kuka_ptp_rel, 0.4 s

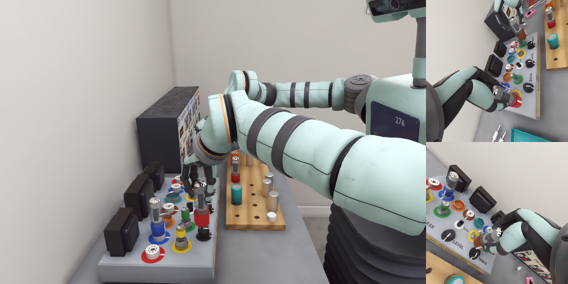R joints 84 44 -53 105 93 -119 114, 550 -84 212, 0 0 -100, 100 -8 0, 31, tips 13 16 104, 18 60 105, 3 59 105. L joints 89 68 -67 103 109 -66 29, 549 148 212, 0 -1 -100, -71 70 0, 23, tips 13 -19 105, 18 -55 106, 3 -55 105. Torso joints 225. Base. Camera 493 615 494, 6 -94 -35, -100 -5 -3

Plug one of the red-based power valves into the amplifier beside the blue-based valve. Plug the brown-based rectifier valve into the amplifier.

R: PTP_REL {A1 0.72, A2 -7.85, A3 0.20, A4 -14.05, A5 -7.84, A6 6.26, A7 -9.78}
R: GRIP(15.9)
L: PTP_REL {A1 0.67, A2 -7.84, A3 0.08, A4 -14.51, A5 1.80, A6 -1.54, A7 -6.37}
L: GRIP(8.2)
